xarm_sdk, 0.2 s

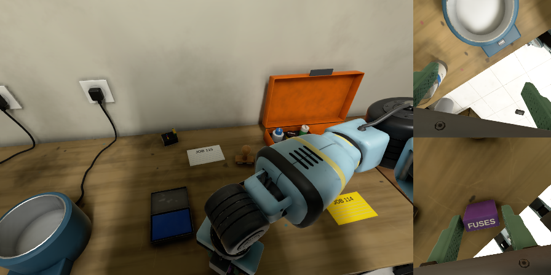R 303 -68 843, -1 1 -100, -63 -78 0, 51. L 341 379 1051, 0 0 -100, -76 -65 0, 110. Base. Head -9 43. Camera 197 -12 1313, 72 -11 -68, -15 -99 0
right.set_servo_cartesian([303.0, -68.3, 843.1, -179.9, 0.7, -38.9])
right.set_gripper_position(397)
left.set_servo_cartesian([340.6, 379.4, 1051.2, -179.9, 0.3, -49.2])
left.set_gripper_position(850)
base.move(0.0, 0.0, 0.0)
head.move(-8.6, 43.0)

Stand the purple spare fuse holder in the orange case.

right.set_servo_cartesian([303.1, -68.3, 843.3, -179.9, 0.7, -38.9])
right.set_gripper_position(374)
